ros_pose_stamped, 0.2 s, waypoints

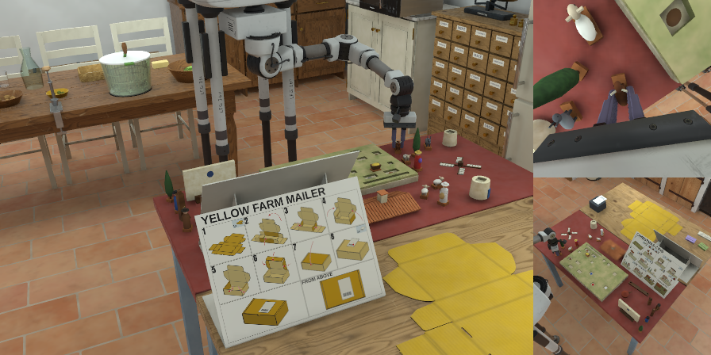R 577 376 27, 0 -1 -100, -52 -85 0, 18. Base. Camera 2059 -751 847, -82 33 -46, 40 92 -5
pose: {position: {x: 0.5775, y: 0.3762, z: 0.0270}, orientation: {x: 0.962, y: -0.271, z: 0.002, w: 0.002}}
gripper: {position: 0.0176}
base: {forward: 0.0000, left: 0.0000, turn_left: 0.000}

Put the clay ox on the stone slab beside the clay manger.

gripper: {position: 0.0000}
base: {forward: 0.0001, left: 0.0001, turn_left: 0.000}
